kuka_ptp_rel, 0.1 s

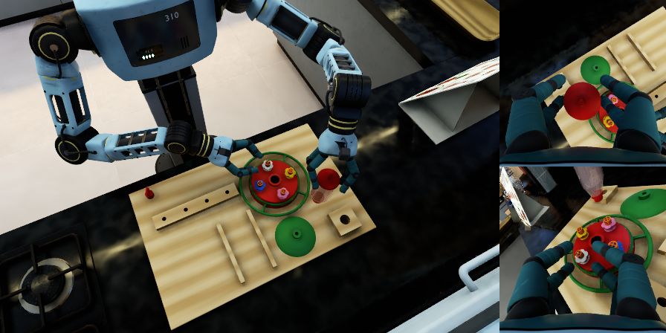R joints 24 22 -56 115 -152 45 -55, 436 116 101, 45 77 -44, 64 -63 -45, 25, tips 19 -21 131, 19 21 131, -19 21 131, -19 -21 131. L joints 55 44 -35 94 -116 83 -92, 611 230 206, 48 -30 -83, -55 -84 -1, 47, tips 19 32 131, 19 -32 131, -19 -35 132, -19 34 131. Torso joints 795. Base. Camera 805 -77 880, -41 20 -89, 42 91 1

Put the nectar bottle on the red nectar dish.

R: PTP_REL {A1 -0.01, A2 -0.10, A3 -0.03, A4 -0.06, A5 -0.10, A6 0.02, A7 0.02}
R: GRIP(25.6)
L: PTP_REL {A1 -1.36, A2 1.02, A3 -0.09, A4 5.38, A5 -0.75, A6 0.75, A7 4.64}
L: GRIP(47.6)
